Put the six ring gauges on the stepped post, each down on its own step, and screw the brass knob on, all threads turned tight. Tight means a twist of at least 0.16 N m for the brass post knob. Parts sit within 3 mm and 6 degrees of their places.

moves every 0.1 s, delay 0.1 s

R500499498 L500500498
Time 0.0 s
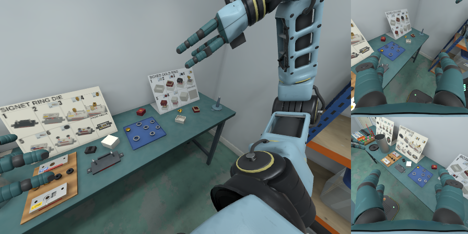C538 R510514339420556519523500597112t519434631i519566631m481566631r481434631e588551319 L436543277543539581590483460112t519566631i519434631m481434631r481566631e394590205

B502497499
B508490496
B517479493
B525469489
B532461486
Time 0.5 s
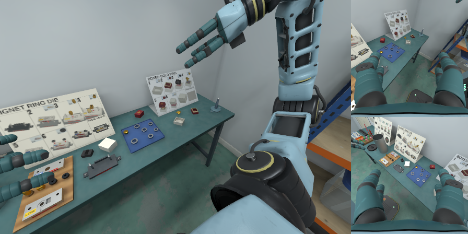C538 R510514339420556519523500597112t519434631i519566631m481566631r481434631e588550318 L436543278543539581590483460112t519566631i519434631m481434631r481566631e394590204

L502500506 B536455484
B539450483
B540449482
B540450483
B538453484
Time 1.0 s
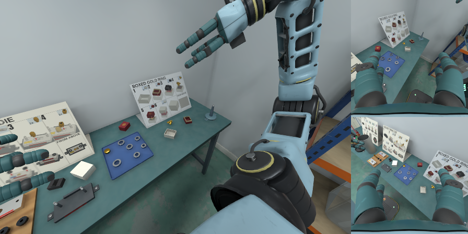C538 R510514339420556519523500597112t519434631i519566631m481566631r481434631e587550316 L436543277543539581590483461112t519566631i519434631m481434631r481566631e393590201

B533458486
B527466488
B519476491
B511487495
hold
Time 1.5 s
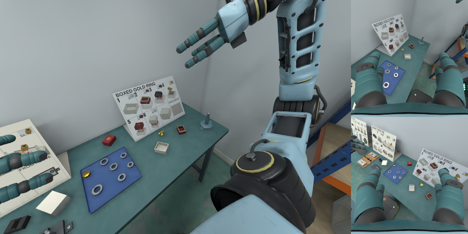C539 R510514338420556519523501597112t519434631i519566631m481566631r481434631e588550317 L436542276543540581590483461112t519566631i519434631m481434631r481566631e393590203

hold
hold
hold
hold
hold
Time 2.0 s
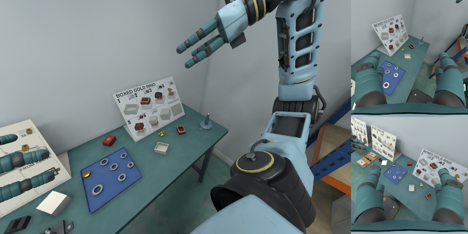C538 R510514339420556519523500597112t519434631i519566631m481566631r481434631e588550318 L436543277543539581590483461112t519566631i519434631m481434631r481566631e394590205

hold
hold
hold
hold
hold
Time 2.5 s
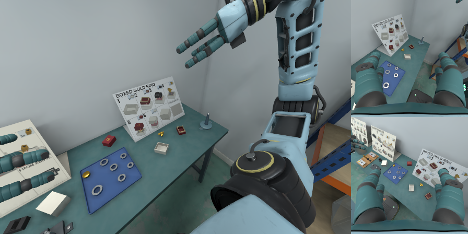C538 R510514339420556519523500597112t519434631i519566631m481566631r481434631e589550319 L436543277543539581590483461112t519566631i519434631m481434631r481566631e394590205

R492510495500499499500t500511500i500490500m500490500r500510500
R483521490500498499500t500512500i500488500m500488500r500512500
R472535485500497498500t500511500i500489500m500489500r500511500
R464544483500496497500t500510499i500490499m500490499r500510499
R459548481500495496500t500511500i500489500m500489500r500511500
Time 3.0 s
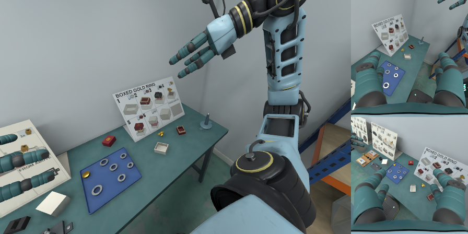C538 R500526335421559516520500598085t519450631i519551631m481551631r481449631e583558323 L436543277543539581590483461112t519566631i519434631m481434631r481566631e394590205

R458549479500494496500t500511500i500489500m500489500r500511500
R457548478500494496500t500512500i500488500m500489500r500511500
R456548477500493496500t500512500i500489500m500489500r500511500
R454546477500493496500t500506500i500489500m500489500r500511500
R453545477500493496500t500505500i500496500m500495500r500504500e490494508
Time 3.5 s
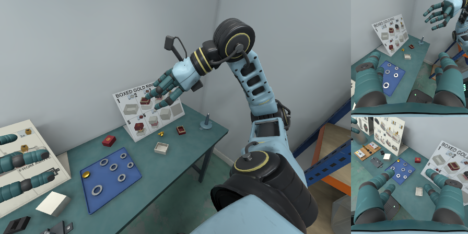C538 R483545327423563510512499599056t519465631i519537631m481537631r481463631e580563325 L436543277543539581590483461112t519566631i519434631m481434631r481566631e394590205

R452543478500493496500i500495500m500495500r500505500e470508518
R451541477500492496500t500504499i500496499m500496499r500504499e452522524
R449540476500492496500t500508499i500488498m500488498r500512498e443528523
R448539475500492496500t500502499i500496499m500496499r500503499e441526518
R448538474500493496500t500498500i500501500m500501500r500499500
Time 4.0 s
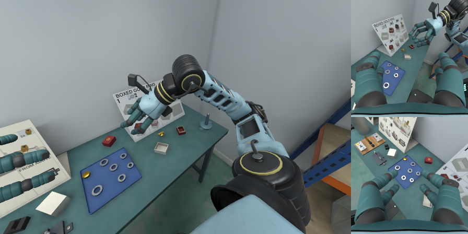C538 R462563318427568501501499600040t519472630i519528630m481528630r481472630e562569334 L436543277543540581590483461112t519566631i519434631m481434631r481566631e394590205

R448537474500493496500t500496501r500496501
R447537475501494496500
R447537475501494496500
R446536475501494496500
R446536476500495497500
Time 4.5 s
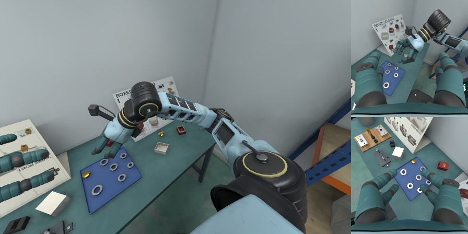C538 R437580306432573494490499599047t519468631i519531631m481532631r481468631e538577335 L436542277543539581590483461112t519566631i519434631m481434631r481566631e394589205

R447537476500495497500
R449539477500495497500
R454544479501495497500
R461549482501494496500
R474551488501495497500
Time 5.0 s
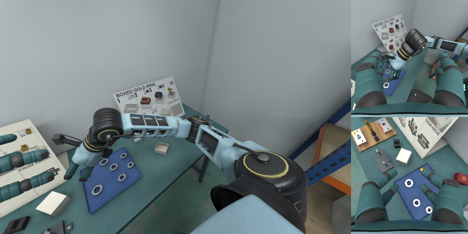C538 R417599297437577488481500598048t519468631i519531631m481532631r481468631e519583329 L436542277543539581590483461112t519566631i519434631m481434631r481566631e395589205

R486547494500495497500
R495533499
R500518501
R501507501
hold
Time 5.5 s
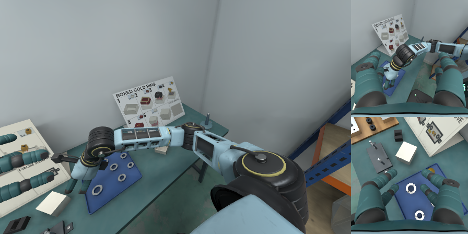C538 R414610296439578486478500598048t519468631i519531631m481532631r481468631e518587327 L436542277543539581590483461112t519566631i519434631m481434631r481566631e394590205

hold
R501500500
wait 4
R502499499
hold
hold
hold
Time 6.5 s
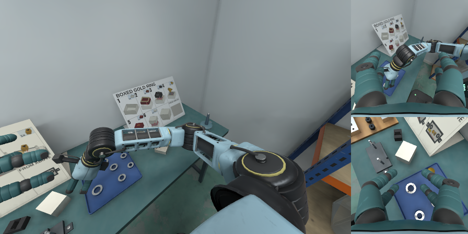C538 R414610296439578486478500598048t519468631i519531631m481532631r481468631e518587327 L436542277543539581590483460112t519566631i519434631m481434631r481566631e394590205

R502509500
R502519501
R503531502e507514494
R503537502e509516493
R503540501e509516492
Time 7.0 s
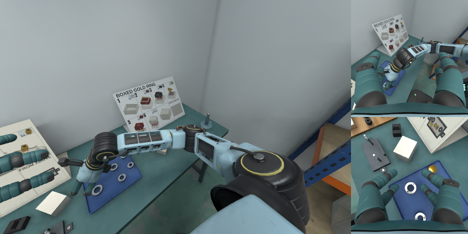C538 R415619297439578486478500598048t519468631i519531631m481532631r481468631e520590325 L436542277543539581590483460112t519566631i519434631m481434631r481566631e395590205

R503538501e507514493
R502533500
R502526500
R501516500
R502509500
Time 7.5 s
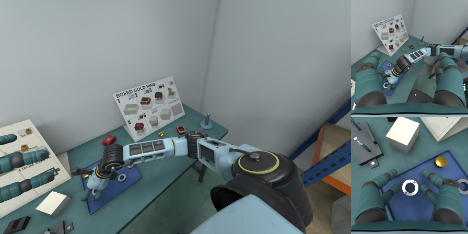C538 R415632297439578486478500598048t519468631i519531631m481532631r481468631e523595323 L436543277543539581590483461112t519566631i519434631m481434631r481566631e395590205

R501505499
R501504500
hold
hold
hold
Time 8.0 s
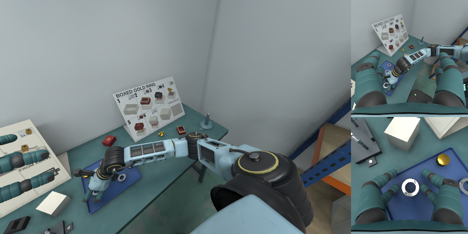C538 R415633297439578486478500598048t519468631i519531631m481532631r481468631e523596323 L436543277543539581590483460112t519566631i519434631m481434631r481566631e394590205

R501501500501499500500t500506500i500495500m500495500r500506500
Rt500512500i500489500m500489500r500512500
Rt500512500i500488500m500489500
R501502500500499500500t500506500i500495500m500494500r500511500
Rt500503500i500496500m500501500r500500499
R501500501t500503499i500497499m500495499r500506498
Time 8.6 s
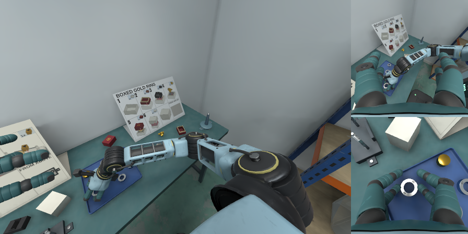C538 R415633297439578485477501597026t519480631i519521631m481526631r481473632e523596323 L436543277543539581590483460112t519566631i519434631m481434631r481566631e394590206

R501489501t500505498i500493498m500490498r500510497
R503476502501501500500
R510464507501503500500m500491498
R521462514500506500500
R535469524500511500500
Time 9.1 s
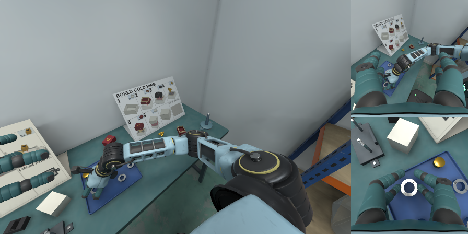C538 R418624299439578488480500598015t519485629i519515629m481525631r481474631e525592326 L436543277543539581590483460112t519566631i519434631m481434631r481566631e395590205

R546479532500514500500
R552486538500516500500
R554489539500517500500
R554491539500517499500
R554491539500518499500
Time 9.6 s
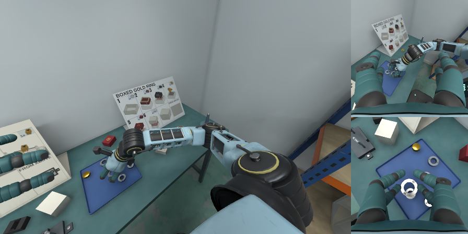C538 R436617313437578500500500600014t519485629i519515629m481525631r481474631e546587331 L436542277543539581590483460112t519566631i519434631m481434631r481566631e394590205

R554490540500518499500
R554490540500518499500
R554490540500517499500
R554491539500517499500
R554490539500517500500
